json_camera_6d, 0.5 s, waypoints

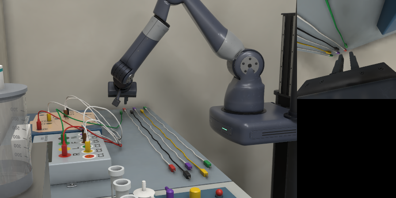R -112 8 1524, -9 47 88, -100 -1 -10, 21. Base. Camera 1237, -2 -98 -20
{"arm": {"position": [-0.112, 0.008, 1.524], "rotation": [0.041, 0.880, -0.473, -0.995, -0.005, -0.095], "gripper": 0.021}, "base": [0.000, 0.000, 0.000]}

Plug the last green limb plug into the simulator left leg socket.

{"arm": {"position": [-0.120, 0.051, 1.592], "rotation": [0.092, 0.891, -0.444, -0.991, 0.041, -0.124], "gripper": 0.021}, "base": [0.000, 0.000, 0.000]}
